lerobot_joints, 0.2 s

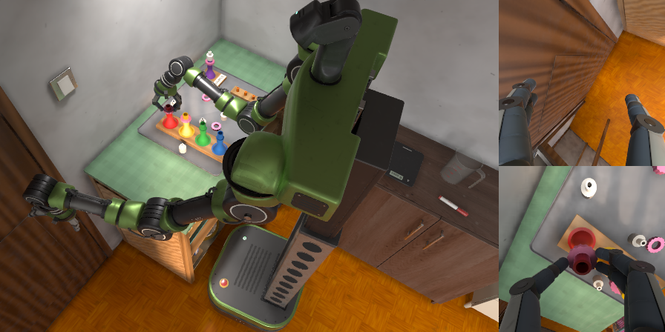R joints 10 19 87 28 -77 136, 633 -268 132, 0 0 -100, -82 -57 0, 39, tips 0 -28 146, 12 28 146, -12 27 146. L joints 12 35 64 0 -111 0, 707 354 145, 47 10 -88, -86 -18 -48, 126, tips 0 75 145, 12 -74 147, -12 -74 147. Torso joints 718. Base. Camera 4 596 1325, 14 -53 -84, -92 -39 9
{"right_j1.pos": 10.1, "right_j2.pos": 19.4, "right_j3.pos": 86.7, "right_j4.pos": 27.5, "right_j5.pos": -76.8, "right_j6.pos": 136.0, "right_grip.pos": 31, "right_thumb_x.pos": 0.0, "right_thumb_y.pos": -28.2, "right_thumb_z.pos": 145.6, "right_index_x.pos": 11.5, "right_index_y.pos": 27.8, "right_index_z.pos": 146.4, "right_middle_x.pos": -11.5, "right_middle_y.pos": 27.0, "right_middle_z.pos": 146.4, "left_j1.pos": 12.0, "left_j2.pos": 35.4, "left_j3.pos": 64.4, "left_j4.pos": -0.1, "left_j5.pos": -110.9, "left_j6.pos": -0.1, "left_grip.pos": 100, "left_thumb_x.pos": 0.0, "left_thumb_y.pos": 75.2, "left_thumb_z.pos": 145.4, "left_index_x.pos": 11.5, "left_index_y.pos": -74.1, "left_index_z.pos": 146.5, "left_middle_x.pos": -11.5, "left_middle_y.pos": -74.1, "left_middle_z.pos": 146.5, "t1.pos": 717.7, "forward.pos": 0.0, "left.pos": 0.0, "turn_left.pos": 0.0}

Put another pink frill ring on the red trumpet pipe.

{"right_j1.pos": 10.1, "right_j2.pos": 19.3, "right_j3.pos": 86.5, "right_j4.pos": 27.6, "right_j5.pos": -76.5, "right_j6.pos": 135.8, "right_grip.pos": 19, "right_thumb_x.pos": 0.0, "right_thumb_y.pos": -23.3, "right_thumb_z.pos": 144.6, "right_index_x.pos": 11.5, "right_index_y.pos": 24.0, "right_index_z.pos": 145.5, "right_middle_x.pos": -11.5, "right_middle_y.pos": 24.2, "right_middle_z.pos": 145.8, "left_j1.pos": 12.0, "left_j2.pos": 35.4, "left_j3.pos": 64.4, "left_j4.pos": -0.1, "left_j5.pos": -110.9, "left_j6.pos": -0.1, "left_grip.pos": 100, "left_thumb_x.pos": 0.0, "left_thumb_y.pos": 75.2, "left_thumb_z.pos": 145.4, "left_index_x.pos": 11.5, "left_index_y.pos": -74.1, "left_index_z.pos": 146.5, "left_middle_x.pos": -11.5, "left_middle_y.pos": -74.1, "left_middle_z.pos": 146.5, "t1.pos": 717.8, "forward.pos": 0.1, "left.pos": -0.1, "turn_left.pos": 0.0}
